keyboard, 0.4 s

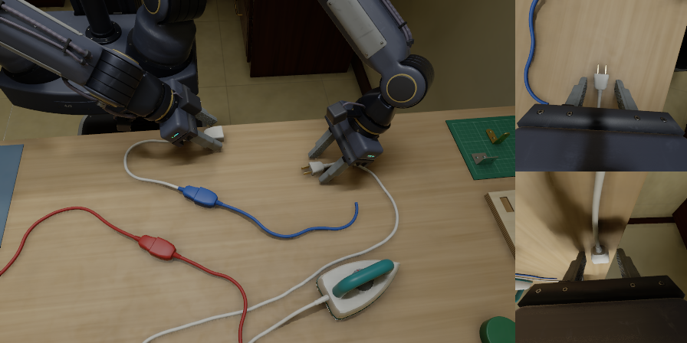R -58 603 447, 62 77 14, -21 0 98, 52. L 155 604 379, -42 90 -13, -29 0 96, 47. Camera 1400, 5 86 51, 100 -5 0

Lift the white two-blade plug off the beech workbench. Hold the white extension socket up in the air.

R> f1 x52 L> x47
